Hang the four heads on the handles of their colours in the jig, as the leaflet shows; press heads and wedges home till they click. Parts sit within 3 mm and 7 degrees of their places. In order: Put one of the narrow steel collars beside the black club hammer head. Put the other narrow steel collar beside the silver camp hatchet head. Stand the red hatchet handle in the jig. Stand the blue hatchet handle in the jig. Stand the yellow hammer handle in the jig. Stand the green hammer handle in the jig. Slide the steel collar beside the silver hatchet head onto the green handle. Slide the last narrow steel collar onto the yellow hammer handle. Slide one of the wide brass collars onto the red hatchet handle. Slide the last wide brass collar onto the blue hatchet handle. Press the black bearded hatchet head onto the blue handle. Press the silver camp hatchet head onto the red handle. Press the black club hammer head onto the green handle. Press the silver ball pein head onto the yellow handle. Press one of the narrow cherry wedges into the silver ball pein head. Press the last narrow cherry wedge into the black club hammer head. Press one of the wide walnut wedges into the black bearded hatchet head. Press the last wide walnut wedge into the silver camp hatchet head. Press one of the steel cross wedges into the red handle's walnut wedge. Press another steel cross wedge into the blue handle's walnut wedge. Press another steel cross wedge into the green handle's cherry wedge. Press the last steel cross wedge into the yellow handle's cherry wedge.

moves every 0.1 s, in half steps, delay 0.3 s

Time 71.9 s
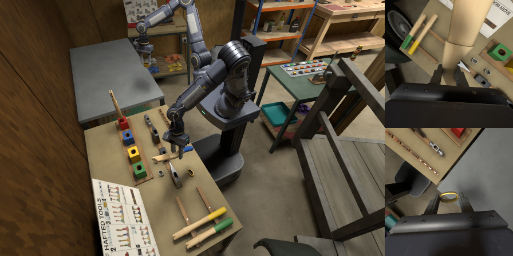C547 R414667555495599484405500532047e487576576 L474687382495592461412514546030e532578411

L417484571482510523500
L410494568482514523500
L408504564484518523500e432520532
L403510563486522523500
L405514559488524522500
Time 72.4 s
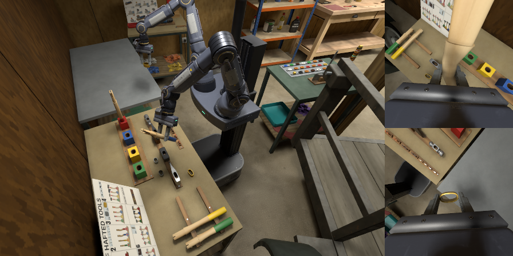C547 R414667555495599484405500532047e487576576 L452681402473580446413504549030e520577423

L403516561488526522500
L405516559486526523500
L407516559486524523500
L403516559488526522500
L405516559487526520500
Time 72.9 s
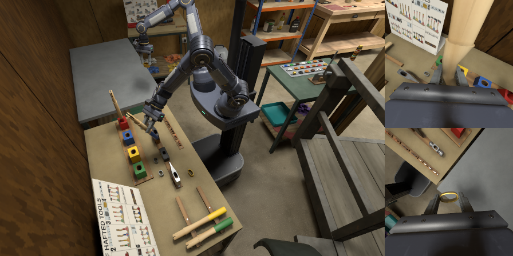C547 R414667555495599484405500532047e487576576 L426685419447564445426495567030e502585433

L407516559487524520500
L407516561488524522500
L416512553487524520500
L428510543489520516500
L447506531492514514500
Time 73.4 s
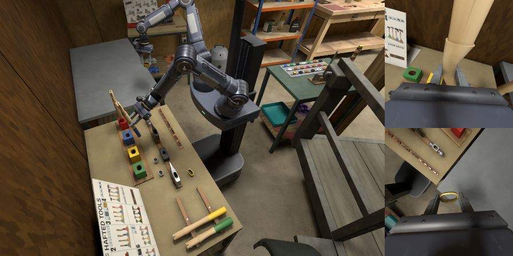C547 R414667555495599484405500532047e487576576 L400690436424546453444491582030e486600443

L467504520495510509500
L485500509497506505500
L498498498
hold
hold
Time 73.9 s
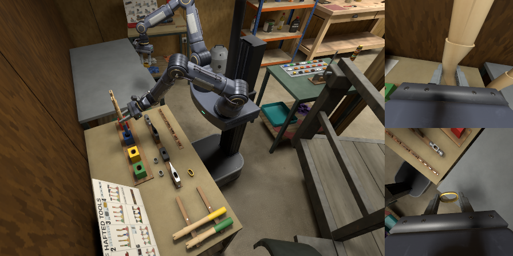C547 R414667555495599484405500532047e487576576 L387692444415535461455492589030e480609447

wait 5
L504498497
hold
hold
hold
L502508500
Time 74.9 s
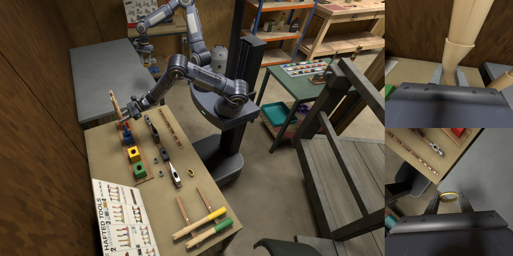C547 R414667555495599484405500532047e487576576 L387692444415534460455492589030e480610446

L502516500500500502500
L502518498
L502514498
L504512499
L504512499
L504510499
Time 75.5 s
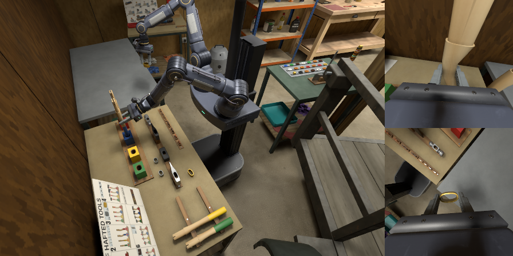C547 R414667555495599484405500532047e487576576 L387696444415534460455492589030e478613446

L504510499e495508509
L502506500
hold
hold
hold
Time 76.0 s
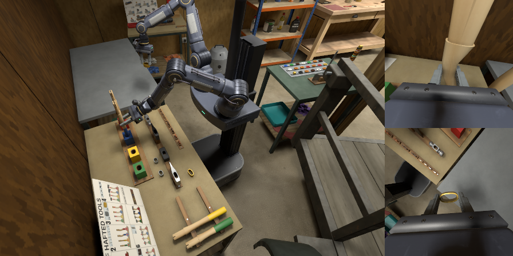C547 R414667555495599484405500532047e487576576 L387699444415534461455492589030e477615448

L504512499
L504526499
L504538499
L502538500
L502534500
L504526499
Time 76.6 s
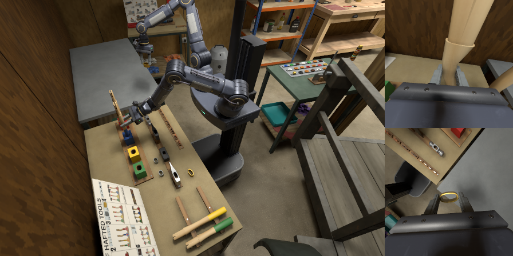C547 R414667555495599484405500532047e487576576 L387703444415534460455492589030e475619448

L504520499
L504514499
hold
L502500500
hold
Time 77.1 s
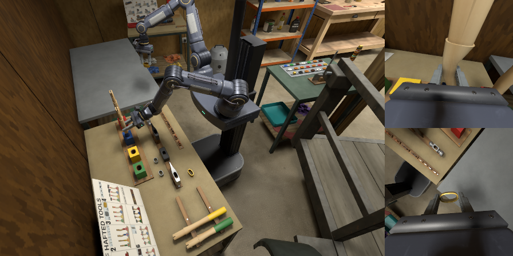C547 R414667555495599484405500532047e487576576 L387712444415534460455492589030e473625448

hold
L504500499502500500523
hold
L502500500
hold
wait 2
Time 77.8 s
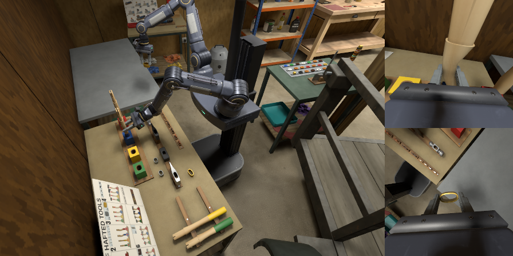C547 R414667555495599484405500532047e487576576 L387712444415534460455491589032e473625448

hold
hold
L517492507
L535484514
L554474517500498498500
L564468509501494496500
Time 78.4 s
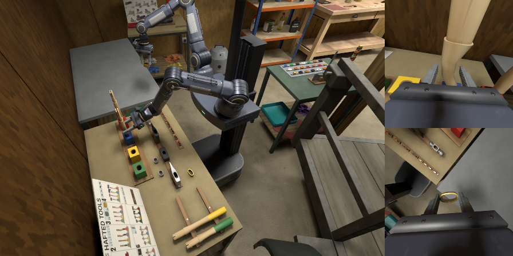C547 R414667555495599484405500532047e487576576 L387712444415534461455491589053e474624448

L566458481507484491500e527436493
L562452447509476484500
L559450427511472480500
L560452421512470476500
L561456419514470475500
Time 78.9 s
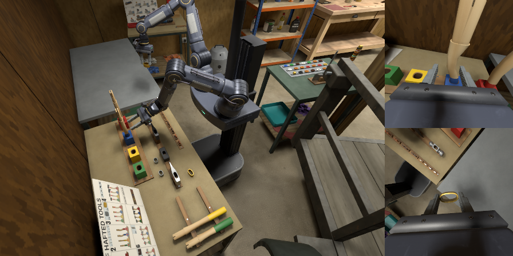C547 R414667556495599484405500532047e487576576 L402704443420540455448491585053e480610446

L564458414514472475500
L568466409514476473500
L570476411516480473500
L572484409516484475500
L570494411516488475500
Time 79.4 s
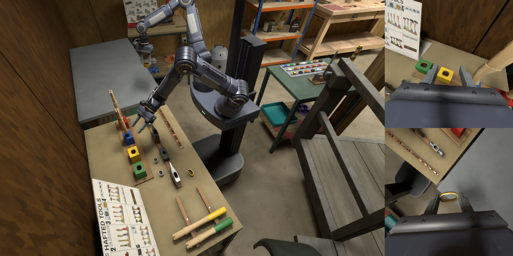C547 R414667555495599484405500532047e487576576 L415693424441558444429495570053e491595436

L572504413516492475500
L572514413518498477500
L571524417519502479500
L571530417519506479500
L570536421519510479500
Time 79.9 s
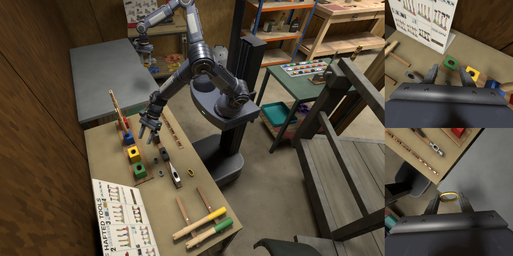C547 R414667555495599484405500532047e487576576 L435691398466579449421505560053e508586417

L568540423519510481500
L570544423519512481500
L570544423519512481500
L570544421519514481500
L566542426517514483500e543548434
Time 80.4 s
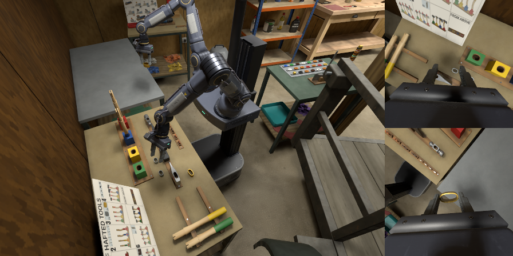C547 R414667555495599484405500532047e487576576 L453700377480592465426509567053e520590400

L568542425517512481500
L570542423519512481500
L570542423519514481500
L568540425519514483500
L568542425519512483500
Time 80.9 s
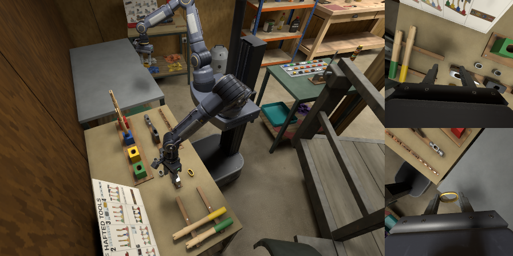C547 R414667555495599484405500532047e487576576 L469711358492598481435509575053e528600386

L570542425519512481500
L570540423517514481500
L566538426517512483500
L560534433515510483500
L553530442514510485500
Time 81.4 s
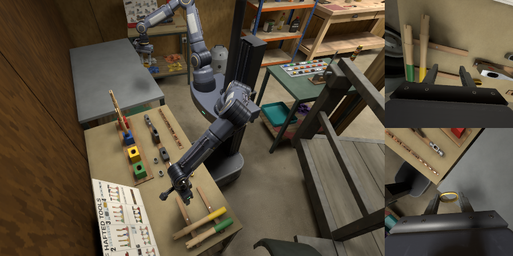C547 R414667555495599484405500532047e487576576 L489723335510599501447505584053e534622372

L541522456508508488500
L528514473505506493500
L514504487
L505500495500500498500
hold
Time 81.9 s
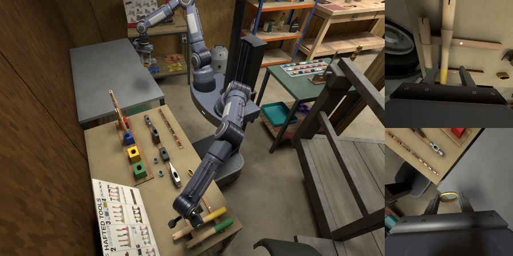C547 R414667555495599484405500532047e487576576 L502732320523596512455500589053e530641369

hold
hold
hold
hold
hold
hold
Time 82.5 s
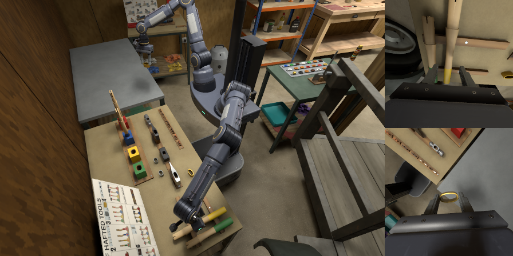C547 R414667555495599484405500532047e487576576 L503732319525596512455500589053e530643369

L500498502
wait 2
L500512502500500500489
L500528502
L500538502
L500542502
L500540502
L500536502
L500534502
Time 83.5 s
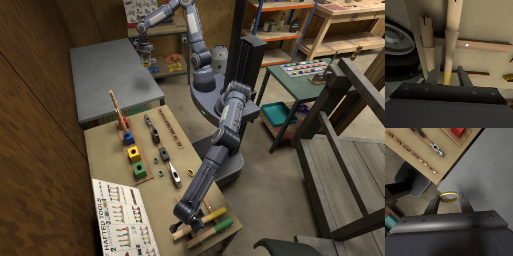C547 R414667555495599484405500532047e487576576 L503739319525596513455500589042e528649370

L500532502
L500528500
L502522500
L502512502
hold
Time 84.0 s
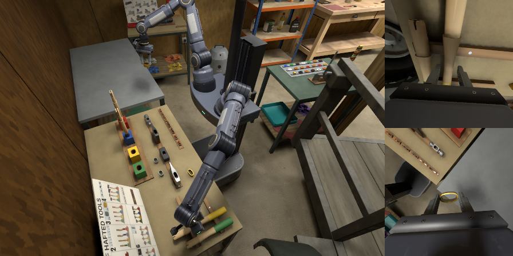C547 R414667555495599484405500532047e487576576 L502748319525596513455500589042e525659371

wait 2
L500498502500500500460
L500498502500500500460
L500498502500500500460
L502498502
L502498502500500500465
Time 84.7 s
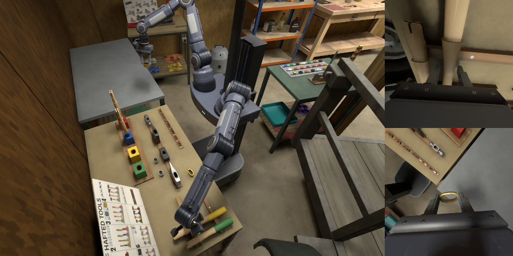C547 R414667555495599484405500532047e487576576 L502751319525596513455500589042e525660372

hold
hold
hold
L500480502
L497460505498502502500
L482440515496504511500e537412481
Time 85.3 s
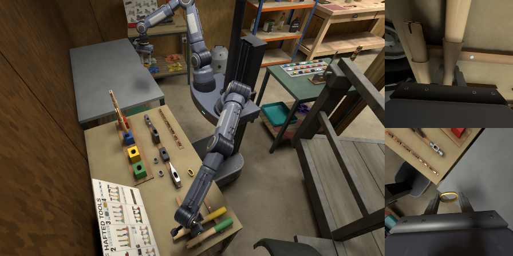C547 R414667555495599484405500532047e487576576 L502751319525596513455500589024e525661372

L467430532495506519500
L449428545493508528500
L437434557491510532500
L432438562492510534500
L430438565492510536500
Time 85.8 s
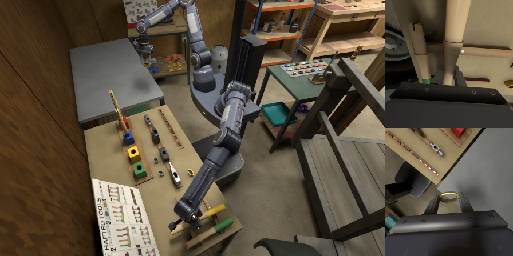C547 R414667555495599484405500532047e487575576 L497739323516598509458499591024e534638369

L432438562492512536500
L431436560490512536500
L433438560490512536500
L433436560490512536500
L433436560492510534500e523466516
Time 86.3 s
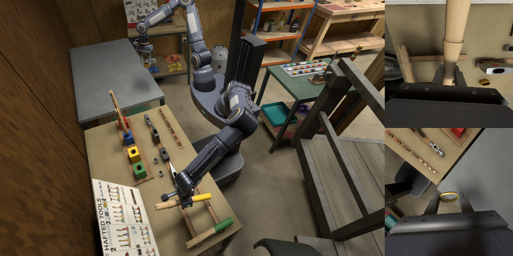C547 R414667555495599484405500532047e487575576 L479722339484599500469495595024e543616373

L432434562492510534500
L433436562490512536500
L432432562490512538500
L432432562490512536500
L432434564490510534500
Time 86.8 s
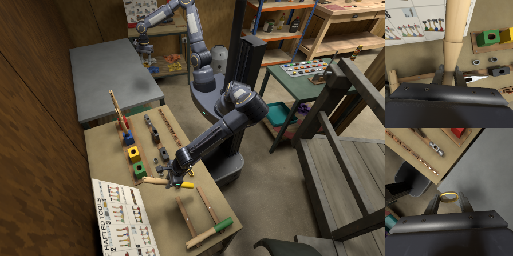C547 R414667555495599484405500532047e487576576 L460705356453588494480496598024e549606377

L430436567490510534500
L427440571490508536500
L426450576490504536500
L424458578490498534500
L426470576491492530500
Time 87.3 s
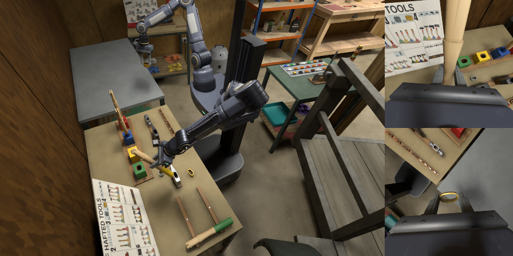C547 R414667555495599484405500532047e487576576 L442688373426567493491500600024e543597384

L426482576493488528500
L426498576494484525500
L430512575496480523500
L432524575497476519500
L437534572498472514500e393556563
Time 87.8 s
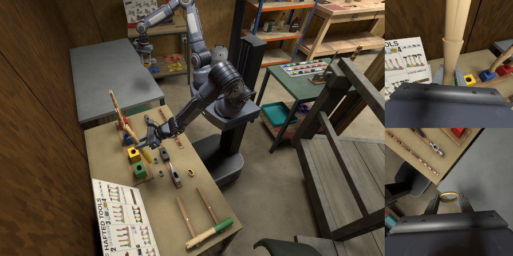C547 R414667555495599484405500532047e487576576 L421681394411543485485504599024e516592401

L444540566500472512500
L454540554502476510500
L470530540503482506500
L482520527503488504500
L492508512
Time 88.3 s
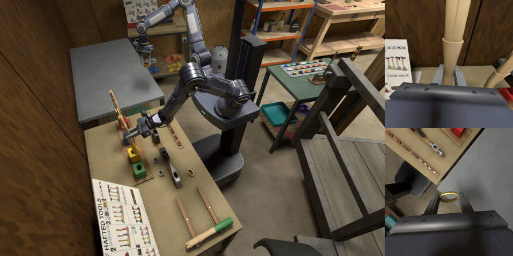C547 R414667555495599484405500532047e487576576 L405689412412529464463502593024e490605417

L499502504500498502500
hold
hold
hold
hold
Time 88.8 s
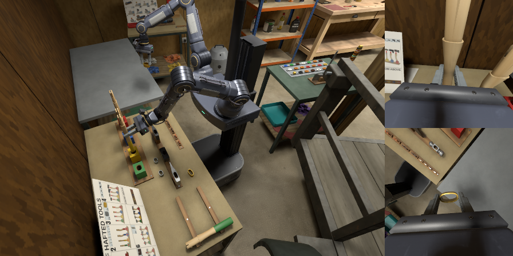C547 R414667555495599484405500532047e487576576 L401693417414527457455500589024e485610421

hold
hold
hold
L504498497
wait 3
L502508498
L502516498502500502500
L502518498
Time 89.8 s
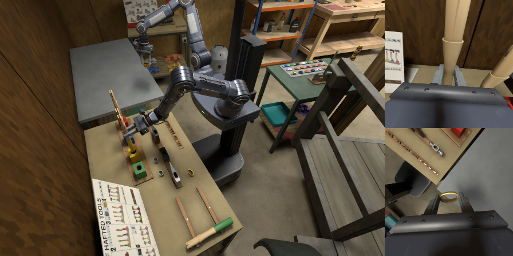C547 R414667555495599484405500532047e487576576 L401693417414527457455500589024e485610421

L502514500
L502512500
L502512500
L504512499
L502510500
